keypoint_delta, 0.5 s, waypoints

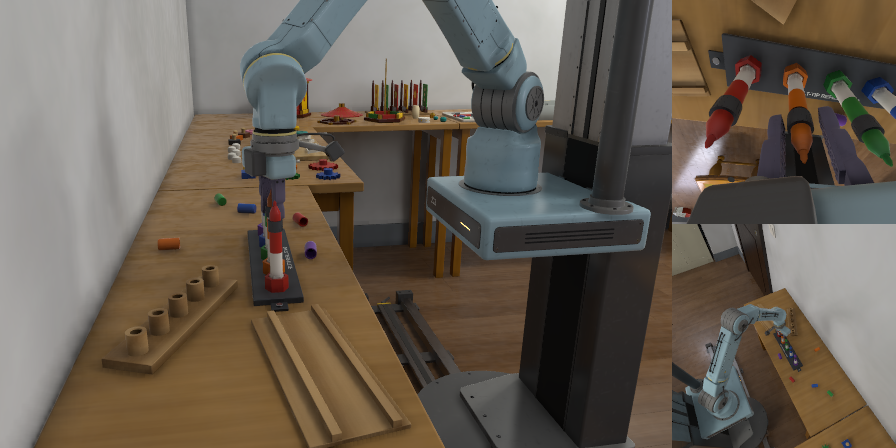R -89 245 835, 0 100 0, -53 0 85, 30. Base. Camera 361, 0 30 95, 100 0 0

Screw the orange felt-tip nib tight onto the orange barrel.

R506500514524500548478500451 B500500500
